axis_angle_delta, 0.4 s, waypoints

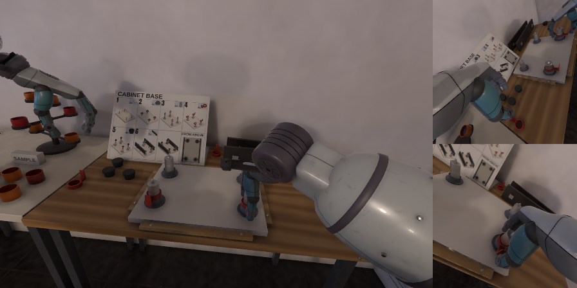R 716 -60 60, 0 1 -100, 96 29 0, 69, tips 21 13 153, 34 103 155, 9 102 155. L 612 458 219, 0 -1 -100, -92 39 0, 52, tips 21 -22 154, 34 -94 155, 9 -94 154. Camera 282 -114 436, 85 32 -43, 38 -93 5

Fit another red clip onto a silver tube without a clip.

right position: 1.7 -2.9 9.1; rotation: 0.00 0.04 1.00 5.3; gripper: 6.8; thumb: 0.0 0.0 0.0; index: 0.0 -0.1 0.0; middle: 0.0 -0.1 0.0
left position: -0.2 3.6 -8.2; rotation: 0.02 0.00 -1.00 23.3; gripper: 5.2; thumb: 0.0 -0.1 0.0; index: 0.0 0.0 0.0; middle: 0.0 0.0 0.0
